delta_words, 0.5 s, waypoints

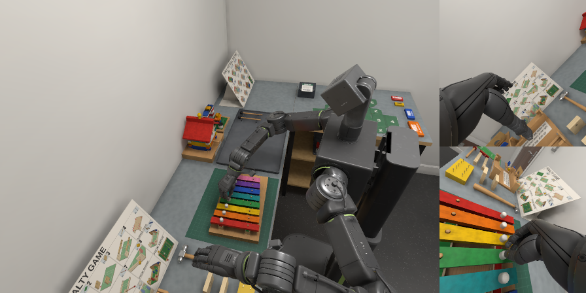R -24 961 756, 0 100 0, -73 -1 -68, 3, tips 13 32 104, 20 47 105, 5 47 106, -8 34 56, -18 33 51. L -53 665 308, -31 94 16, 84 35 -43, 81, tips 13 10 103, 18 -89 104, 3 -90 105, -11 -90 102, -24 -88 86. Base. Camera 1845, -4 66 75, 100 7 0

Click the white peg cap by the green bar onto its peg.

R right 2 down 2 away 5 tipaway 0 open 1t500500501i499501500m500500500r500500500l500500500 L down 1 tipaway 0 B500500500
